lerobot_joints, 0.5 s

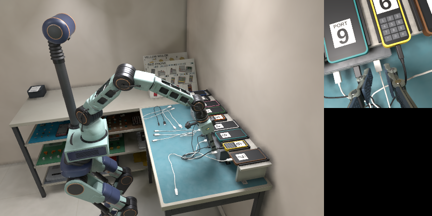R joints 44 43 31 83 -22 41 -6, 640 -240 96, 33 -3 -94, -6 -100 1, 28. Torso joints 291. Base. Camera 191 -1113 871, 18 85 -49, 97 -23 -4
{"j1.pos": 44.1, "j2.pos": 43.1, "j3.pos": 30.9, "j4.pos": 83.5, "j5.pos": -22.3, "j6.pos": 40.9, "j7.pos": -5.7, "grip.pos": 20, "t1.pos": 291.2, "forward.pos": 0.0, "left.pos": 0.0, "turn_left.pos": 0.0}

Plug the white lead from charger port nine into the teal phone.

{"j1.pos": 44.0, "j2.pos": 30.9, "j3.pos": 24.6, "j4.pos": 92.6, "j5.pos": -20.2, "j6.pos": 41.6, "j7.pos": 15.2, "grip.pos": 20, "t1.pos": 291.3, "forward.pos": 0.0, "left.pos": 0.0, "turn_left.pos": 0.0}
